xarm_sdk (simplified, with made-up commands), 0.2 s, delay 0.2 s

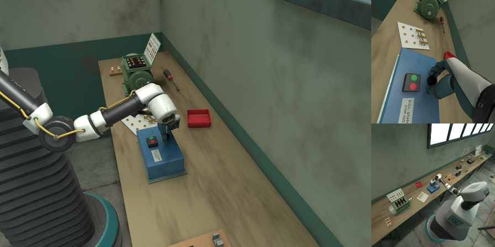R 507 -322 95, -1 0 -100, 55 83 0, 31, tips 15 24 124, 25 69 126, 6 69 126, -10 42 56, -22 42 51. Base. Camera 191 -1047 747, 39 70 -60, 87 -50 -1
arm.set_servo_cartesian([507.1, -322.1, 94.8, -179.7, -0.4, 146.4])
arm.set_gripper_position(270)
arm.move_thumb(15.0, 23.6, 124.3)
arm.move_index(24.6, 69.3, 125.9)
arm.move_middle(5.6, 69.0, 125.5)
arm.move_ring(-10.1, 42.5, 56.0)
arm.move_little(-21.8, 41.5, 50.7)
base.move(0.0, 0.0, 0.0)

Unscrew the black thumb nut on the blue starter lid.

arm.set_servo_cartesian([507.6, -320.8, 96.0, -180.0, -0.1, 95.9])
arm.set_gripper_position(277)
arm.move_thumb(14.8, 23.2, 124.3)
arm.move_index(23.6, 69.7, 125.9)
arm.move_middle(5.6, 69.5, 125.5)
arm.move_ring(-10.1, 40.4, 62.0)
arm.move_little(-21.4, 39.7, 56.7)
base.move(0.0, 0.1, 0.0)
